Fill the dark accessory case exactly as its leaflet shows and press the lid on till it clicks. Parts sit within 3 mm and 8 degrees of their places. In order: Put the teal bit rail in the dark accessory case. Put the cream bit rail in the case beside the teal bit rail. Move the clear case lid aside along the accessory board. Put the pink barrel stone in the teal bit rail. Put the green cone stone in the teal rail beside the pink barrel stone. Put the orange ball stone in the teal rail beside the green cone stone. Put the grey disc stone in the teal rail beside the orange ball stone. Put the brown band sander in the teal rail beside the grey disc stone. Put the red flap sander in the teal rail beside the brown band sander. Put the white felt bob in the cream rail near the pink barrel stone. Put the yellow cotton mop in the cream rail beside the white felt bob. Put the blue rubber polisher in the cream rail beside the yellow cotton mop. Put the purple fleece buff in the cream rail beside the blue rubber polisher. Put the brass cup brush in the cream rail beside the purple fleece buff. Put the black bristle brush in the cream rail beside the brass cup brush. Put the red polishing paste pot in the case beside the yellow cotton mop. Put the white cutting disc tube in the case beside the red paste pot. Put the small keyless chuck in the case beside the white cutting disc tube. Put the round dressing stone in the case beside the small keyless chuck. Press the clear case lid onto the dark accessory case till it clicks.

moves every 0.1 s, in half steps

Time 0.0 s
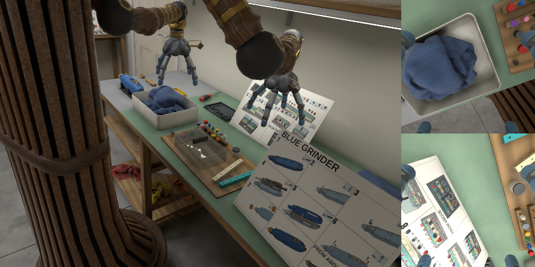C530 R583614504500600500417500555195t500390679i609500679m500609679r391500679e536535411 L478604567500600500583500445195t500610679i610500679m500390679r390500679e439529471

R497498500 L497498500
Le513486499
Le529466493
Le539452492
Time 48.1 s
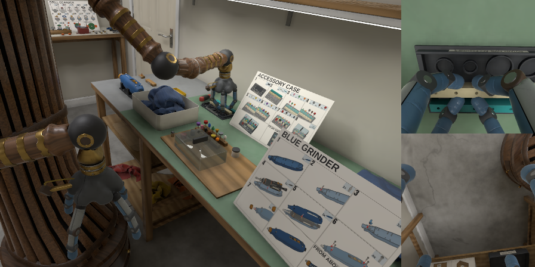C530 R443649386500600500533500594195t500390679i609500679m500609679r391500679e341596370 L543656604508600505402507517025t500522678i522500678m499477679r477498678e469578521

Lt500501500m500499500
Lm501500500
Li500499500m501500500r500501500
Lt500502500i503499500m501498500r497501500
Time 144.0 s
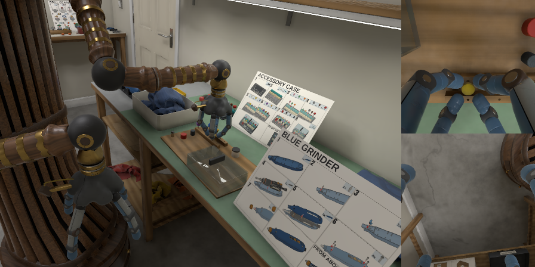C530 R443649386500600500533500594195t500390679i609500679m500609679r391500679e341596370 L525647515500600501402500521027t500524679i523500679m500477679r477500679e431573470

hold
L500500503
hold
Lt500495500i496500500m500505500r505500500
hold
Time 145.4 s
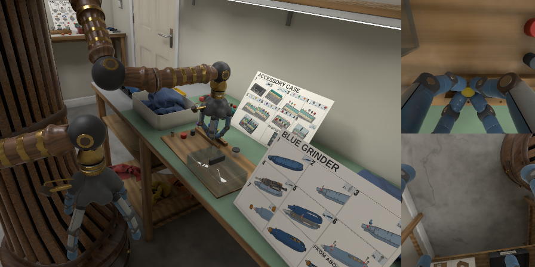C530 R443649386500600500533500594195t500390679i609500679m500609679r391500679e341596370 L525649514500600501402500521014t500517678i517501678m500483679r483500678e431572470

Lr510500494
hold
L499490501
L500472503
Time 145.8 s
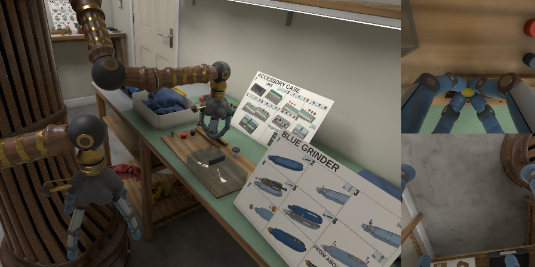C530 R443649386500600500533500594195t500390679i609500679m500609679r391500679e341596370 L525648514500600501402500521013t500516678i517500678m500484678r484500677e431572470

L498454510
L497442521
L498440542
L499446568e539486511
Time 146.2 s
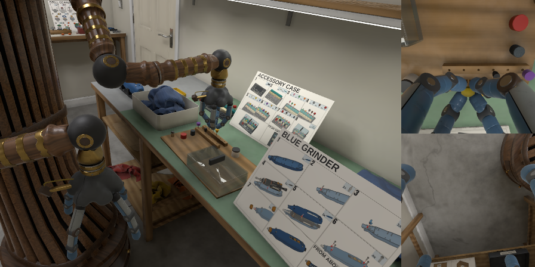C530 R443649385500600500533500594195t500390679i609500679m500609679r391500679e341596370 L525637519501600501402501521013t500516678i517500678m500484678r484500677e433570469

L500454586r509501495e547490519
L501462596500498500500e548498529
L500472602501498499500e549504537
L503480605e552506542
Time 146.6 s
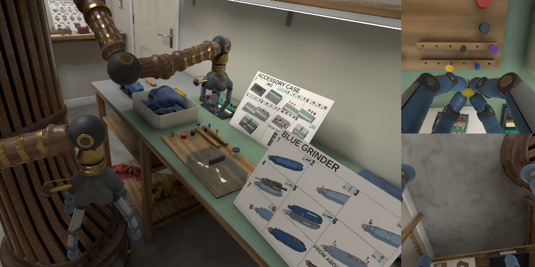C530 R443649386500600500533500594195t500390679i609500679m500609679r391500679e341596370 L525629536501600501402501521013t500516678i517501678m500484678r484500677e443569475

L505484604501498499500e551506548
L506488605503498497500e551504551
L506494605e550506555
L506498605502500496500e549506558
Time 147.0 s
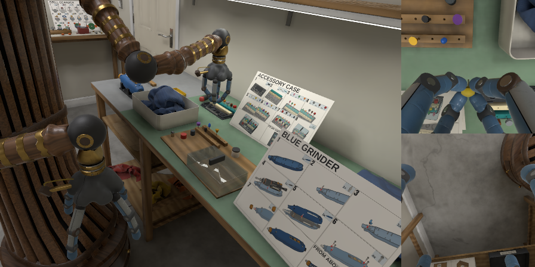C530 R443649386500600500533500594195t500390679i609500679m500609679r391500679e341596370 L527626562502600502402502520013t500516678i517501677m500484678r484500677e455570486

L507502607502498496500e548504562
L507506607e546504566
L507508604503498497500e542504567
L507512604e539504567
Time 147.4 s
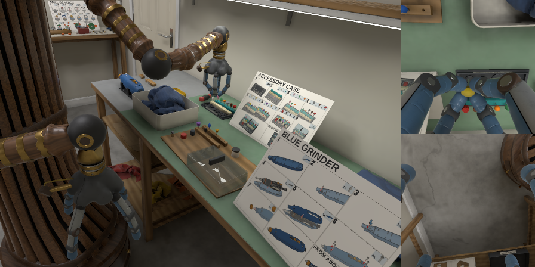C530 R443649386500600500533500594195t500390679i609500679m500609679r391500679e341596370 L529627582503600502402503519013t500516678i517501677m500484678r484500677e466570500

L507516604502500496500e537504571
L507520601502500496500e533504573
L506526594e526504568
L504532582i491498495r509502496e521504562
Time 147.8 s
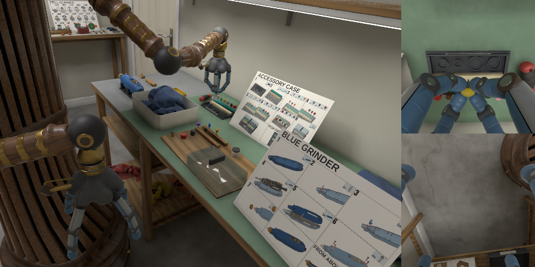C530 R443649386500600500533500594195t500390679i609500679m500609679r391500679e341596370 L531632607505600503402504519013t500516678i517501677m500484678r484500677e474571517

L504534567
L503536548503498497500
L501538531
L499534514
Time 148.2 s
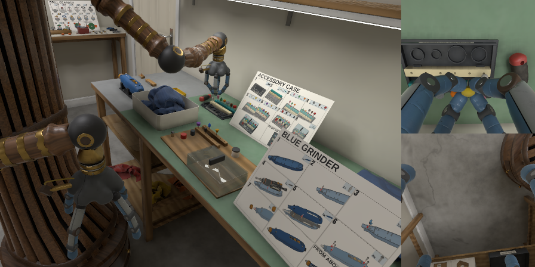C530 R443649386500600500533500594195t500390679i609500679m500609679r391500679e341596370 L532640619505600504402504518013t500516678i517500677m499484678r483501678e475573527

L498522504
L500508500
L499500499i491500495m501511494r510500494
hold
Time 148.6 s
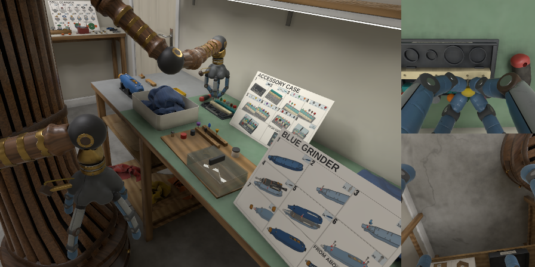C530 R443649386500600500533500594195t500390679i609500679m500609679r391500679e341596370 L532643619506600504402505518013t500516678i517500677m499484678r483501678e474574527

hold
hold
hold
L499498499
L497498497
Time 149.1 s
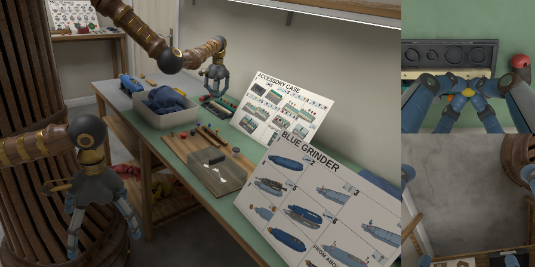C530 R443649386500600500533500594195t500390679i609500679m500609679r391500679e341596370 L532643619506600504402505518013t500516678i517500677m499484678r483501678e474574527

hold
hold
hold
L499502501
L499506501
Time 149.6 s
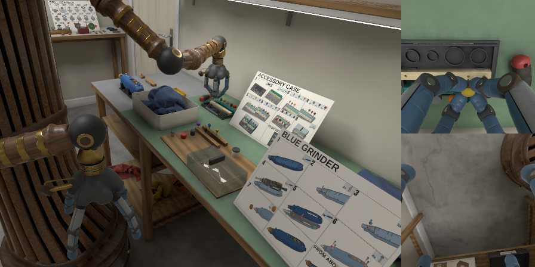C530 R443649386500600500533500594195t500390679i609500679m500609679r391500679e341596370 L532643619506600504402505518013t500516678i517500677m499484678r483501678e474574527

L500508500
L500510500
L499510501
L499510501e501498501
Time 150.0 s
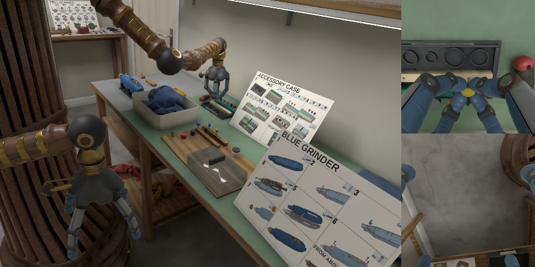C530 R443649386500600500533500594195t500390679i609500679m500609679r391500679e341596370 L532646619506600504402505518013t500516678i517500677m499484678r483501678e474575527

L499510501e503496500
L499510501
L500510500
L500508500
